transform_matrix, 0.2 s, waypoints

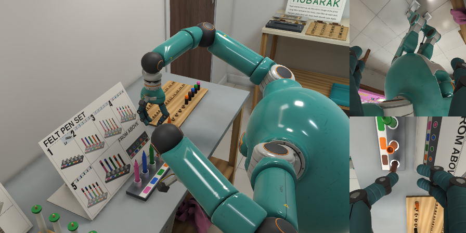R 501 -21 172, 2 0 -100, 99 -13 2, 27, tips 0 -23 146, 12 21 147, -12 22 147. L 248 320 210, -34 -24 -91, 60 -80 -1, 126, tips 0 75 145, 12 -74 147, -12 -74 147. Base. Camera 152 947 888, 22 -80 -56, -96 -27 0
right matrix: 0.131 0.991 0.019 0.501 0.991 -0.131 -0.001 -0.021 0.001 0.019 -1.000 0.172; gripper: 0.027; thumb: 0.000 -0.023 0.146; index: 0.012 0.021 0.147; middle: -0.012 0.022 0.147
left matrix: 0.726 0.598 -0.339 0.248 0.547 -0.801 -0.241 0.320 -0.416 -0.010 -0.909 0.210; gripper: 0.126; thumb: 0.000 0.075 0.145; index: 0.012 -0.074 0.147; middle: -0.012 -0.074 0.147
base: 0.000 0.000 0.000

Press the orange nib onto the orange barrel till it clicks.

right matrix: 0.263 0.965 0.007 0.507 0.965 -0.263 -0.005 -0.082 -0.003 0.009 -1.000 0.172; gripper: 0.028; index: 0.012 0.022 0.147; middle: -0.012 0.021 0.147
left matrix: 0.735 0.590 -0.335 0.248 0.539 -0.807 -0.240 0.320 -0.412 -0.004 -0.911 0.210
